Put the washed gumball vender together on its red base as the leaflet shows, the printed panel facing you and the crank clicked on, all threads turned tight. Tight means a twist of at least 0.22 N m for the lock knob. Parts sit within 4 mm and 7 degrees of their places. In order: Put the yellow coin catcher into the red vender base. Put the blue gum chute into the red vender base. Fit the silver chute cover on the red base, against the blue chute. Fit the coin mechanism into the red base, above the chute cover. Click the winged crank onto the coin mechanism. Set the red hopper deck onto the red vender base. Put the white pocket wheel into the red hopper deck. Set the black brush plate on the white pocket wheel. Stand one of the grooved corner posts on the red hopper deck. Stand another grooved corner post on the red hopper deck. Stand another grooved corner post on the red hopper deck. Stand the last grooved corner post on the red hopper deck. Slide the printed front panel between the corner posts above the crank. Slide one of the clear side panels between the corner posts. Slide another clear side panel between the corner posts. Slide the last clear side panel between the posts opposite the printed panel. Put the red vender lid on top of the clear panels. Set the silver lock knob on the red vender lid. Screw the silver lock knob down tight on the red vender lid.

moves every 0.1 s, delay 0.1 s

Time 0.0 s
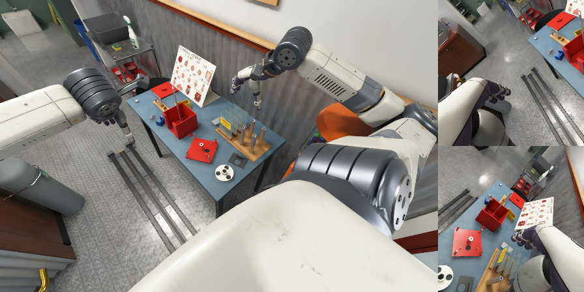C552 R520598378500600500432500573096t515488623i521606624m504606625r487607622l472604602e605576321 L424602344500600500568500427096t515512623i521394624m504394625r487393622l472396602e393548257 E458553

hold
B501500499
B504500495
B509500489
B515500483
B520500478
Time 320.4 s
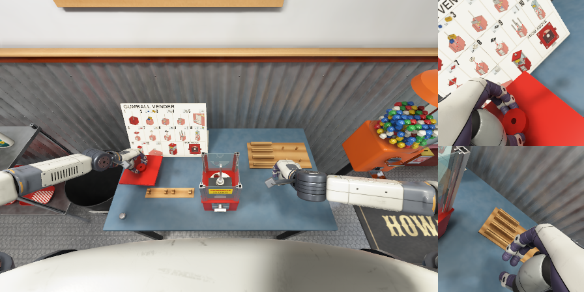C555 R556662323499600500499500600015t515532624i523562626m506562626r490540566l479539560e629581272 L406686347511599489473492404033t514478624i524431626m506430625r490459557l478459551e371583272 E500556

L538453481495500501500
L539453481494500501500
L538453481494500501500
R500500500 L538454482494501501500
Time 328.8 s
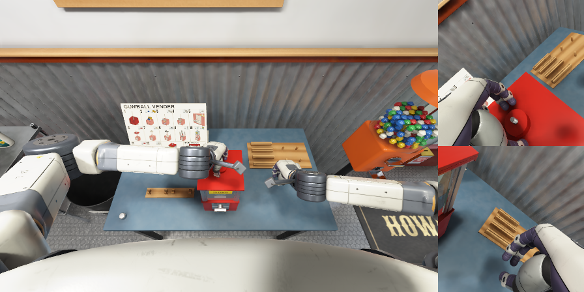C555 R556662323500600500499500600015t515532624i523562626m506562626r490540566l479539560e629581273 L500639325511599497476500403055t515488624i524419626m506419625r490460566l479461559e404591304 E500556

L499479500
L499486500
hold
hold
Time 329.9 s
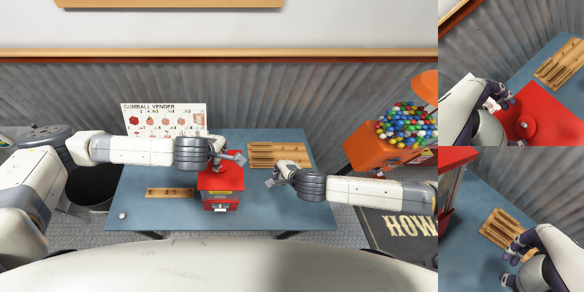C555 R556662323500600500499500600015t515532624i523562626m506562626r490540566l479539560e629581273 L499629325511599497476500403055t515489625i523417626m506421624r490460566l479461559e404587306 E500556

Lt500518498i494484497m501523459
Lm501511472
Lt500505499i497495498m501504489
Lm500502494
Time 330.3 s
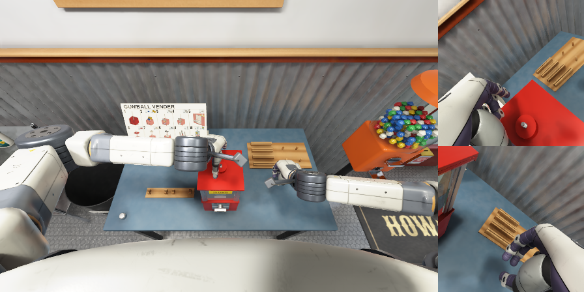C555 R556662323500600500499500600015t515532624i523562626m506562626r490540566l479539560e629581273 L499629325511599497476500403069t515510624i517397625m506454584r490460566l479461559e404587306 E500556

hold
hold
hold
hold
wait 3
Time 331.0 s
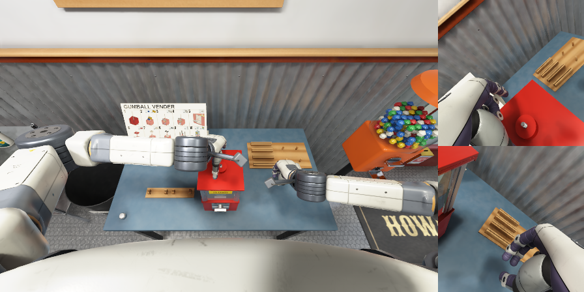C555 R556662323500600500499500600015t515532624i523562626m506562626r490540566l479539560e629581273 L499629325511599497476500403071t515512623i515395623m506457575r490460566l479461559e404587306 E500556

L490501498500504500500t500491501i500516502
L477503495500508500500t500489501i500519502
L460506492501513501500t500486501i500516501
L448508488501516501500t500488500i500512500e440477462
L442511487501519501500t500487500i500505500
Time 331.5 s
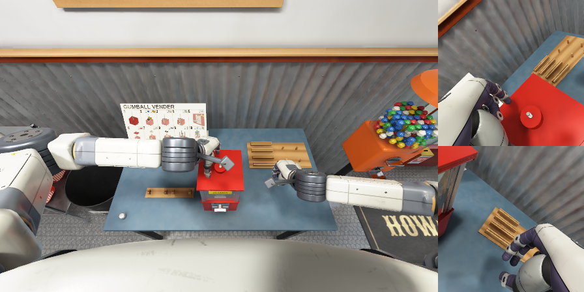C555 R555662323499600500499500600015t515532624i523562626m506562626r490540566l479539560e628581272 L491630323510599497468500405051t515501624i515413625m506457575r490460566l479461559e394584301 E500556

L442513486500519501500t500489500i500505500
L445519487500520501500t500497500i500504500m500500499
L448524488500520501500t500493500i500510499m500500497r500500498l500500498
L450530489501520500500t500500499i500502500m500500499r500500501l501500500
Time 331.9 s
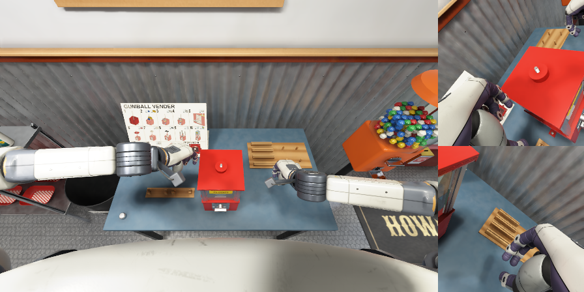C555 R556662323500600500499500600015t515532624i523562626m506562626r490540566l479539560e629581273 L470635318507600496445500417035t515488624i515420625m506457575r490460566l479461559e373573281 E500556

L452532489501520500500t500492499i500506499m500500499r500500499l500500499
L452536489501521500500t500501500i500496500m500500502r500500501l500500501
L455537490501521500500e492482485
L460535492501518500500t500502501i500495501e496484495
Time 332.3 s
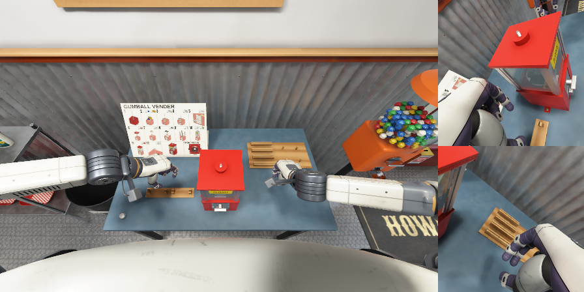C555 R556662323499600500499500600015t515532624i523562626m506562626r490540566l479539560e629581273 L451647313505600495425501434027t515483624i515426625m506457573r490460565l479461559e363566265 E500556

L466530494502515501500t500501500
L469528494501514501500
L469528493501514501500e499507493
L468528492501515500500e498514487
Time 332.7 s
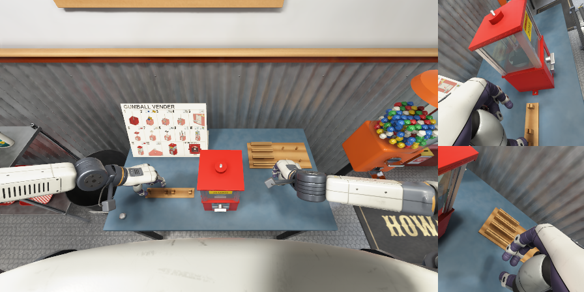C555 R556662323499600500499500600015t515532624i523562626m506562626r490540566l479539560e629581273 L437660310504600496412501452032t515486624i515420626m506457575r490460566l478461559e362561263 E500556

L467530491501515500500e499519486
L462533491502517500500e501517492
L459537490502519500500
L456540490502520500500
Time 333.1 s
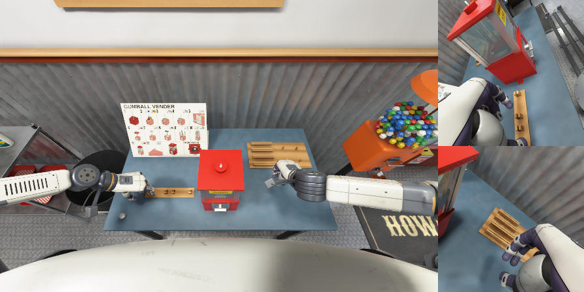C555 R556662323500600500499500600015t515532624i523562626m506562626r490540566l479539560e629581273 L424672307503600496405501470032t515486624i515420626m506457575r490460566l478461559e362567259 E500556

L456541490501521501500
L455541490502521501500
L455540490502520501500
L454540489502520501500e512526511
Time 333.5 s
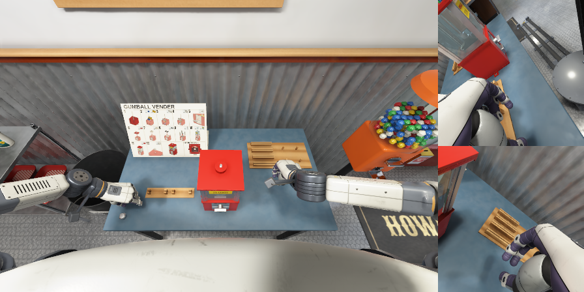C555 R556662323500600500499500600015t515532624i523562626m506562626r490540566l479539560e629581273 L407687303501600498400501497032t515486624i515421626m506457575r490460566l478461559e364575260 E500556

L458537490501519501500e515526514
L466530492501516501500e514523513
L477521494501511501500
L488511497
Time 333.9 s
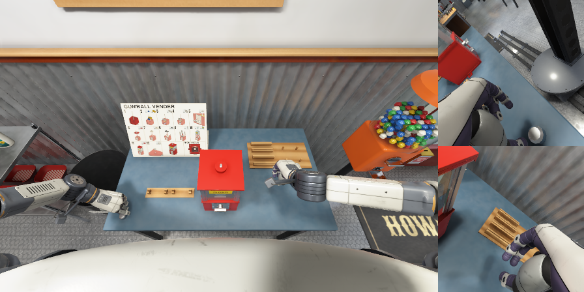C555 R556662323500600500499500600015t515532624i523562626m506562626r490540566l479539560e629581273 L391701299501600499402501521032t515486624i515421626m506457575r490460566l478461559e369585265 E500556

L495504499
hold
hold
L500506500
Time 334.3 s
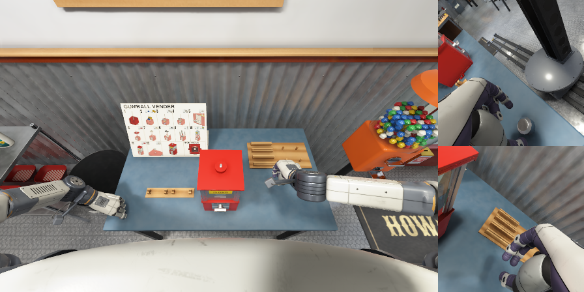C555 R556662323500600500499500600015t515532624i523562626m506562626r490540566l479539560e629581273 L387704298500600500403500525032t515486624i515421626m506457575r490460566l478461559e371588266 E500556

L500512500500501500500
L500519500
L500520501
L500519501e513521501
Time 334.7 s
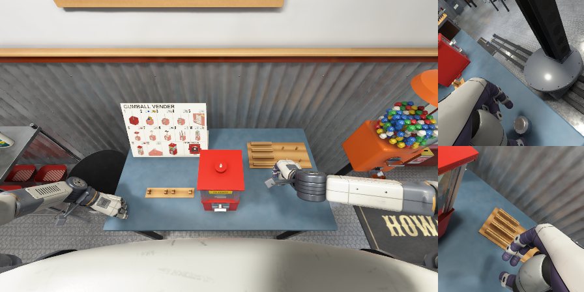C555 R556662323500600500499500600015t515532624i523562626m506562626r490540566l479539560e629581273 L387708298500600500404500526032t515486624i515421626m506457575r490460566l478461559e373591267 E500556

L500514500e510517498
L500508499
hold
hold
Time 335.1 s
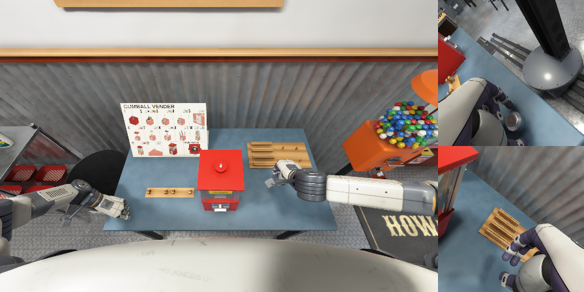C555 R556662323500600500499500600015t515532624i523562626m506562626r490540566l479539560e629581273 L387713298500600500403500526032t515486624i515421626m506457575r490460566l478461559e377598267 E500556

Lt500495500i500505500
hold
Lt500495500i500506500
Lt500496500i500506500
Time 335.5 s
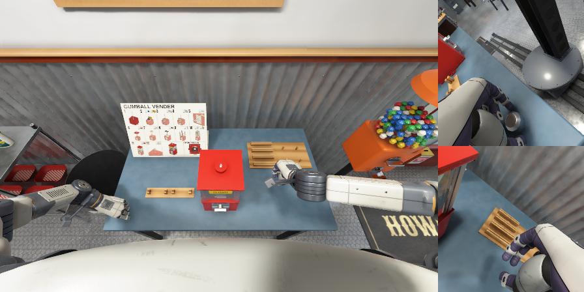C555 R556662323500600500499500600015t515532624i523562626m506562626r490540566l479539560e629581273 L387714298500600500403500526026t515482624i515425626m506457575r490460566l478461559e377598267 E500556

Lt500496500i500506500
Li500506500
Lt500496500i500506500
Lt500496500i500506500
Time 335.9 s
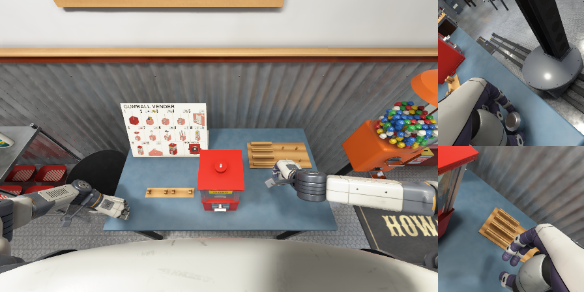C555 R556662323500600500499500600015t515532624i523562626m506562626r490540566l479539560e629581273 L387714298500600500403500526020t515478624i516431626m506457575r490460566l478461559e377598267 E500556

Lt500496500i500506499
Lt500501500i500502499
Lt500495499i500507498m500500499
Lt501489498i501511497m500500497r500500497l501500497
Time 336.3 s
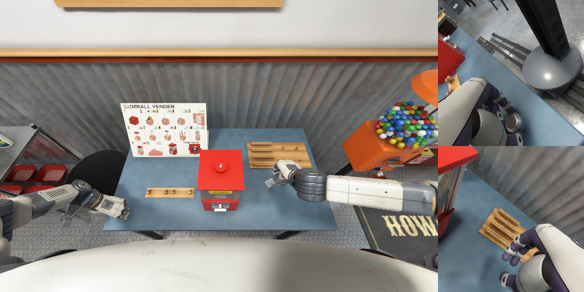C555 R556662323500600500499500600015t515532624i523562626m506562626r490540566l479539560e629581273 L387714298500600500403500526016t515477624i516435625m506457575r490460566l478461559e377598267 E500556

L500499500t501484496i502514496
L500495500m500500497r500500497
L501488501i502514496m500500497r500500497l501500498
L506480502500497500500m500500497l500500498
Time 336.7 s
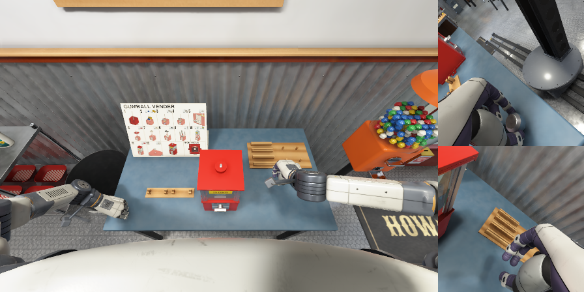C555 R556662323500600500499500600015t515532624i523562626m506562626r490540566l479539560e629581273 L387712298500600500403500526013t515474624i516436625m506457571r490460563l479461556e377597267 E500556

L514473503500494500500m500500497r500500497l500500498
L526467505499489500500m500500497r500500497l500500498
L536462508500484500500
L542460510500482500500m500500497r500499498l500499498
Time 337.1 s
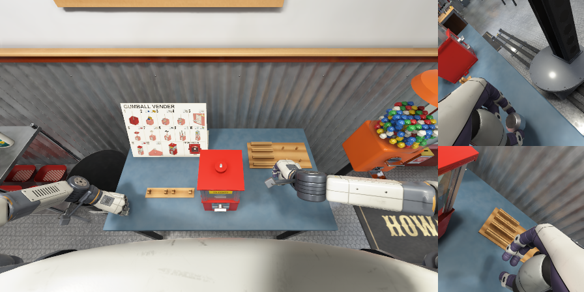C555 R556662323500600500499500600015t515532624i523562626m506562626r490540566l479539560e629581273 L394702300500600499401500516013t516474624i515436625m506457567r491460559l479461554e370588263 E500556

L543459509500481499500e485469490
L544458510500481499500m500500497r499499498
L543459510500481499500
L543460510500481499500t500487497m500499498r499499499l500499499
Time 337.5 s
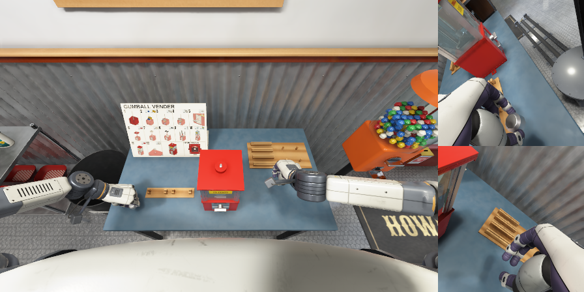C555 R556662323500600500499500600015t515532624i523562626m506562626r490540566l479539560e629581273 L410686304500600500400500491013t516474624i515436625m506457564r490459557l479460552e364577259 E500556

L543460509500481500500
L539463508500483500500
L537466508500484499500m500499500r500498499
L534469508499485499500
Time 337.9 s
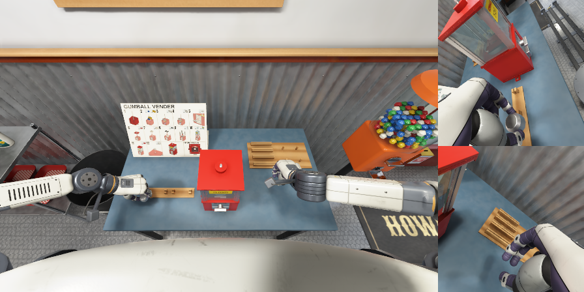C555 R556662323500600500499500600015t515532624i523562626m506562626r490540566l479539560e629581273 L426671307499600500405500469014t515474624i515436625m506456563r490458556l478459551e362569258 E500556

L534469507499485499500
L533469507499486500500
L535468508500484500500e502508501
L539464509500482500500
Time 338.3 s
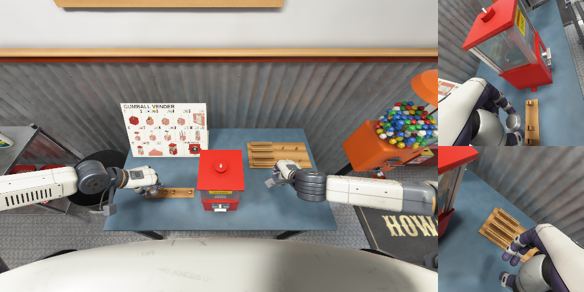C555 R556662323500600500499500600015t515532624i523562626m506562626r490540566l479539560e629581273 L439659310500600499413500451014t515474624i515436625m506455563r490457556l478459551e362567259 E500556

L542461510500480500500
L544460511500480500500
L546462512500480500500
L547466512500479500500
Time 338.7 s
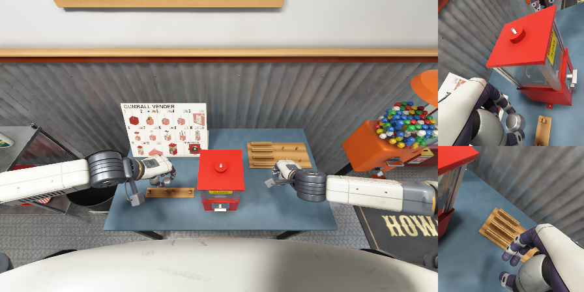C555 R556662323500600500499500600015t515532624i523562626m506562626r490540566l479539560e629581273 L455645314500600499428500431014t515474624i515436625m506455563r490457556l478459551e364572263 E500556

L549469512500480500500
L552473512500481500500e545534553
L554478512500481500500e555533556
L556483512500481500500e565531555
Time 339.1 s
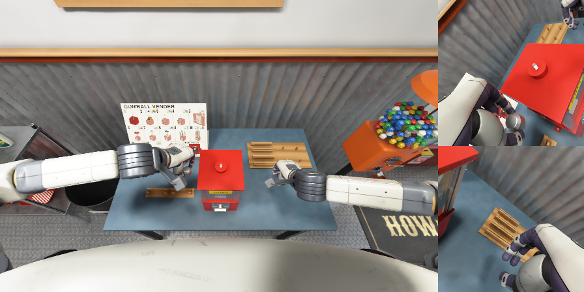C555 R556662323500600500499500600015t515532624i523562626m506562626r490540566l479539560e629581273 L474633319501600499448500415014t515474624i515436625m506455563r490457556l478459551e376584280 E500556

L555487512500482500500e570527548
L551490512500483501500e569522540
L540495509500487501500e556515527
L528501506501491501500
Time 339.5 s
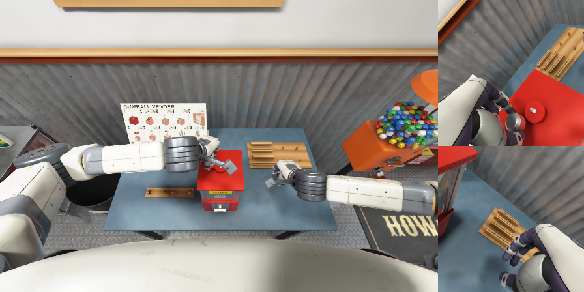C555 R555662323500600500499500600015t515532624i523562626m506562626r490540566l479539560e629581272 L494628324501600499470500405014t515474624i515436625m506455563r490457556l478459551e400595299 E500556

L514507502501495500500
L504511500t499486497
L500509500500500500500
hold
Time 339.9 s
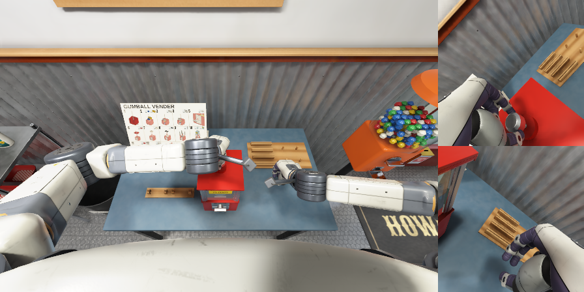C555 R555662323500600500499500600015t515532624i523562626m506562626r490540566l479539560e629581273 L500631325501600500476500403014t515474624i515436625m506455563r490457556l478459551e411598302 E500556

L500501500
hold
hold
hold
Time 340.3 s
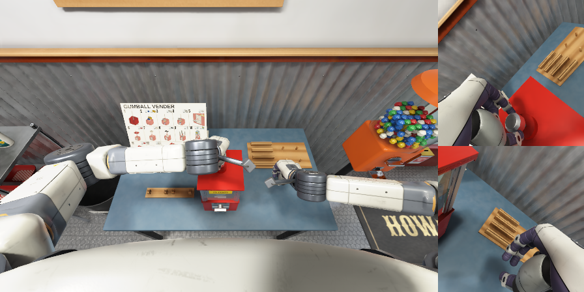C555 R555662323499600500499500600015t515532624i523562626m506562626r490540566l479539560e629581273 L500631325500600500475500403014t514474624i515436625m506455563r490457556l478459551e411599302 E500556

L500501500
L500502500
L501504500
L501504500
L501505500
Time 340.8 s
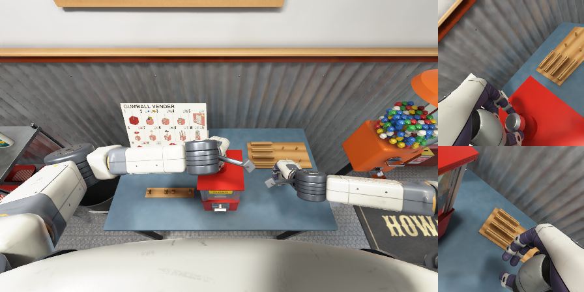C555 R556662323500600500499500600015t515532624i523562626m506562626r490540566l479539560e629581273 L500632325500600500475500403014t514474624i515436625m506455563r490457556l478459551e411599302 E500556

L500505500
L500505500
L499505500
L500505500
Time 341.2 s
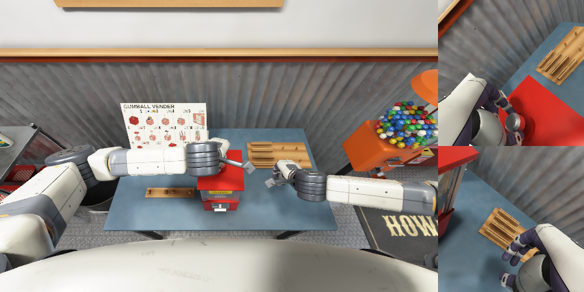C555 R556662323500600500499500600015t515532624i523562626m506562626r490540566l479539560e629581273 L500634325500600500475500403014t514474624i515436625m506455563r490457556l478459551e411600301 E500556

hold
L500501499t502487496
hold
hold
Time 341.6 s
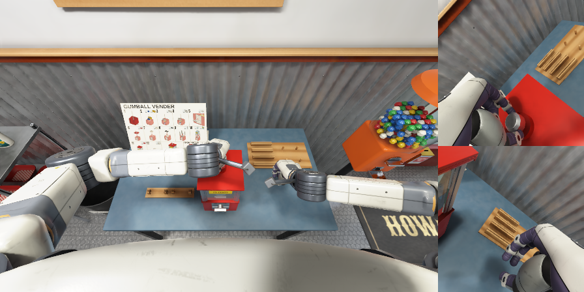C555 R556662323500600500499500600015t515532624i523562626m506562626r490540566l479539560e629581272 L500635325500600500475500403013t514474624i515436626m506455563r490457556l478459551e411600301 E500556

hold
L499500499500507500500t501488497i502514496
L499501499500513500500t501490498i502512497
L499501499500514500500t501491498i502511497
L499501499500515500500t500492498
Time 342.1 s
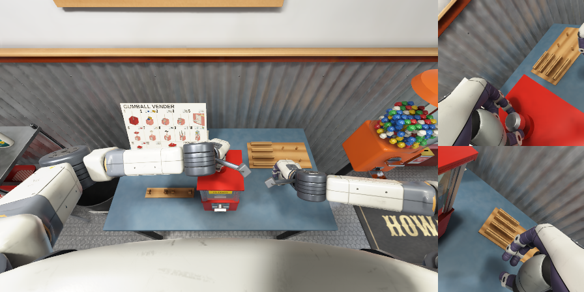C555 R555662323499600500499500600015t515532624i523562626m506562626r490540566l479539560e629581272 L500635325500600500465500406014t515474624i515435626m506455563r490457556l478459551e408599300 E500556

L500501499499528500500t499494499i501510498e479480501
L500501499499544500500
L499501499500553500500i502509498
L499501499500554500500t499496499i501507498m500500501r500500501e480460509
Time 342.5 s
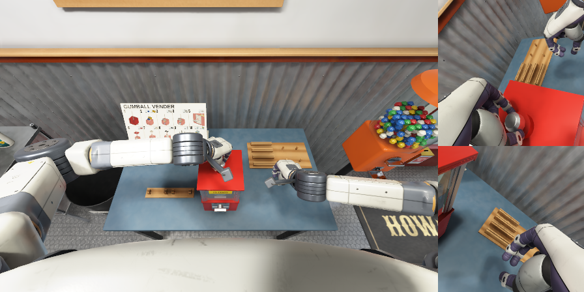C555 R555662323499600500499500600015t515532624i523562626m506562626r490540566l479539560e629581273 L500636325499600500437499423014t515474624i515435626m506455563r490457556l478459551e401592301 E500556

L499501499499551499500t499498499i501506498m500501502r500501502l501500501e491449518
L499501500499547499500t499500500i501506499m500501504r500501503l501501502e501441524
L499500501499543499500t499497500i501509498r500501503l501501503e509447523
L499500502500542500500t500492499i502513497m500500501r500500501l500500501
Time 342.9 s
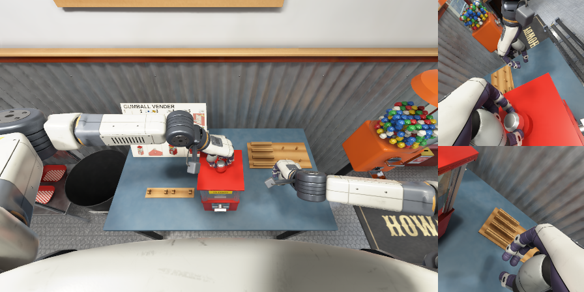C555 R555662323500600500499500600015t515532624i523562626m506562626r490540566l479539560e629581272 L500636325499600500401499486014t515474624i515434626m506456566r490458558l479459553e397575306 E500556

L499499501500542499500t500491498i502514496m500499499r500500499l500499499
L499499501500545499500t500493498i502511497m500499498r500499498
L499500501499551500500t499496499i501508498
L500500501499556500500t499498499i501507498e541507517
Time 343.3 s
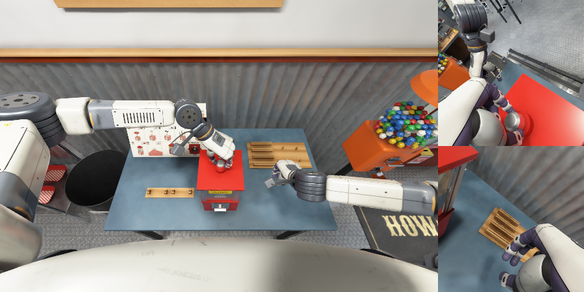C555 R555662323499600500499500600015t515532624i523562626m506562626r490540566l479539560e629581273 L500636325500600501406499534013t515473624i515435626m506455565r490458558l478459553e402569312 E500556

L500499501499557500500t499499500i501506499m500501502r500501501l500501501
L500499501500557500500t499499500m500501503r500501502l500501502
L500499501500557500500t499496499i502509498e550496514
L500500501500557500500i501508498m500500501
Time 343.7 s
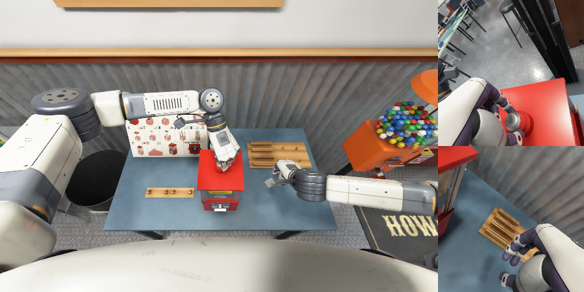C555 R555662323500600500499500600015t515532624i523562626m506562626r490540566l479539560e629581273 L500636325500600500462500592014t515474624i515434626m506456566r490458559l478460554e418571318 E500556

L500499501500556501500t499497499i501506498
L500499501501556501500t499498500m500500501e545489507
L500499501501557501500r500500501
L500499501501550501500t499499500i500503500
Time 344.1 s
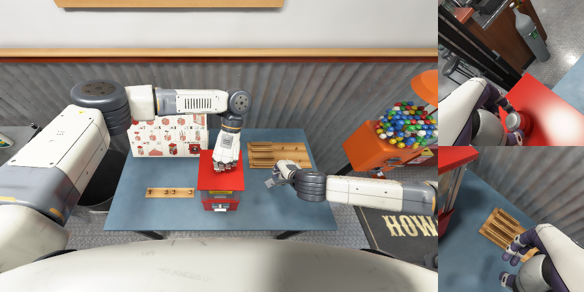C555 R556662323500600500499500600015t515532624i523562626m506562626r490540566l479539560e629581273 L500636325501600500534500594014t515474624i515434626m506456567r490458560l478460554e437569322 E500556

L500500501500541501500t500500499i500501500m500500499r500500499
L500499501500519501500t500502500i500498500r500500499
L500500501500495501500t500504500i500496500e500498500
L499500501501471500500t500505500
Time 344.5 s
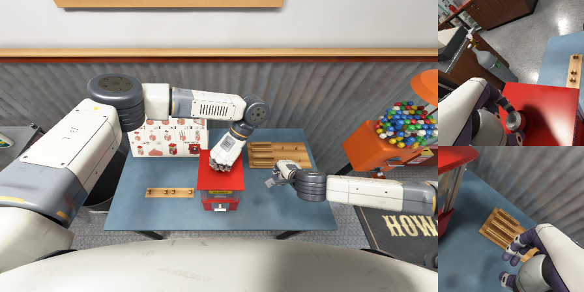C555 R555662323499600500499500600015t515532624i523562626m506562626r490540566l479539560e629581273 L500636325500600500570500571016t515476624i515432626m506456567r490458559l478460554e445566323 E500556

L499501501500455500500t500502500i500496500m500500501
L499501500500446500500m500501503r500501503l500500502e464510497
L499500500500443500500m500502504r500501505
L500499500500443500500i500500499m500500505l500500503e454506493
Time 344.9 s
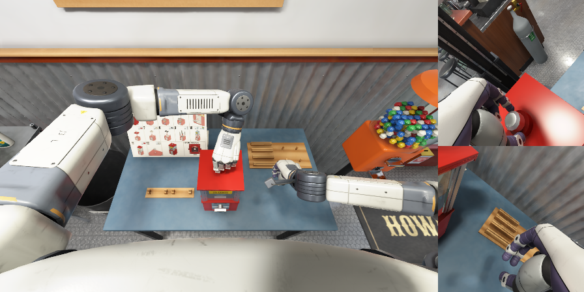C555 R556662323499600500499500600015t515532624i523562626m506562626r490540566l479539560e629581272 L500636325499600500519500598021t515478624i515428626m506457569r490459561l478460555e438569322 E500556

L500499500500442499500m500499504r500501503
L500500500500442499500m500499503r500500502e448503487
L500500499500442499500l500500501
L500500499500442499500r500500501
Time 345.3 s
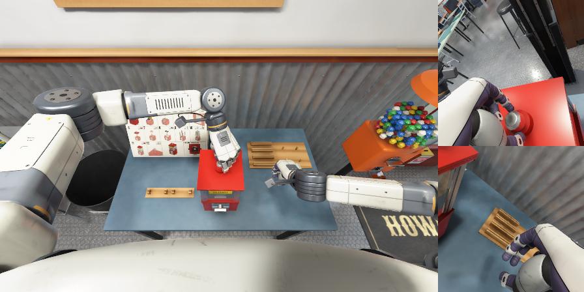C555 R556662323499600500499500600015t515532624i523562626m506562626r490540566l479539560e629581273 L500636325499600500446499584021t515478624i515428625m507457573r490460565l478460558e420571319 E500556

L500500499501442499500e454492482
L500500499500446499500l501501502
L500499499500452499500
L500500499500457499500l501501501
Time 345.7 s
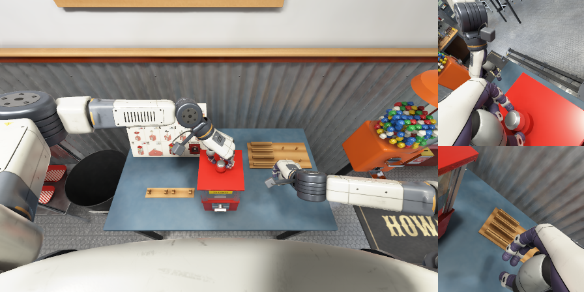C555 R556662323500600500499500600015t515532624i523562626m506562626r490540566l479539560e629581273 L500636325499600500406499533021t515478624i515428625m507457574r490460566l478460559e403569312 E500556

L501500499501459500500e483513487
L502500499500458500500e487539481
L501500499500456500500e493561474
L499499501501450500500e503560476
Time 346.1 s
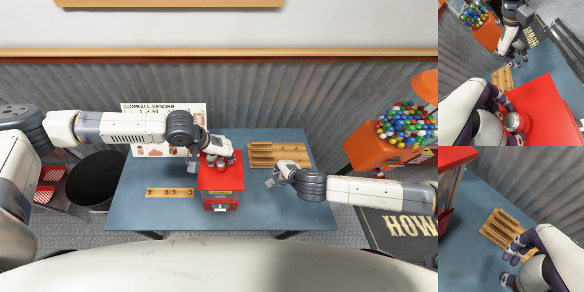C555 R555662323499600500499500600015t515532624i523562626m506562626r490540566l479539560e629581272 L500636325499600499404499472021t515478624i515428625m507457574r490460566l479461560e397572307 E500556

L499500501501447500500t500496500i500504500
L501499501501453500500
L501500501501468500500t500496500i500504500
L501500500500493500500t500497500i500504500
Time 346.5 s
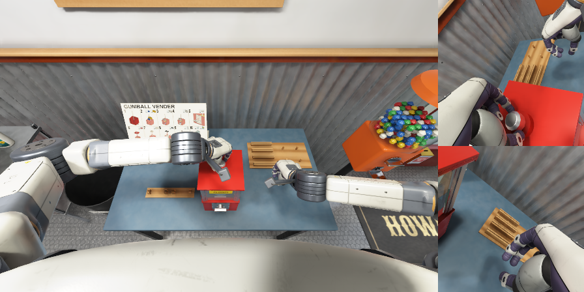C555 R556662323500600500499500600015t515532624i523562626m506562626r490540566l479539560e629581273 L500636325501600500439500421016t515475624i515431625m507457574r490460566l479461560e400592301 E500556

L500501500500516501500t500499500i500502500
L498501500500538501500t501493499i501506499m500500499r500500498l500500498
L498501500500549501500t501487497i502512497m500500497r500500497e482463509
L499500500500552500500t500485496i502515495l501500497e489451517
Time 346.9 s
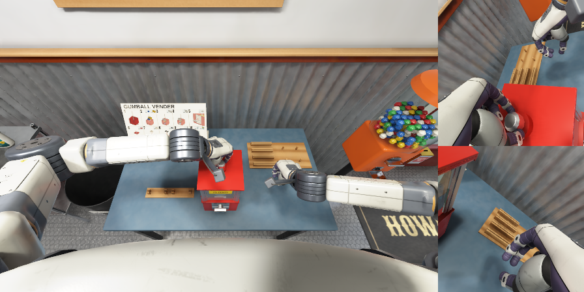C555 R555662323499600500499500600015t515532624i523562626m506562626r490540566l479539560e629581273 L500636325500600500426500432014t516474624i515433625m507457573r490460566l479461559e399590301 E500556

L500500500499550499500t499485496i502518495m500500497r500500497e500439525
L500500501499546499500m500500497r500500497l501499497e510442526
L499499503500542500500m500500497r500500497
L499500503500542500500m500500497r500500497l500500498
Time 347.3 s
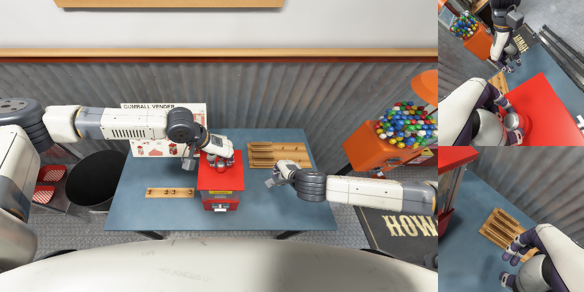C555 R556662323500600500499500600015t515532624i523562626m506562626r490540566l479539560e629581273 L500636325499600500400499498012t516472624i515434625m507457569r490460561l479460555e398570309 E500556

L500500502499547499500i502515496m500500497r500500497l500500498
L500500502499553499500
L501500502499557499500t498488497i502514496m500500497r499499498l500499498e542508517
L501499502500558500500t498489497i502513496m500499498
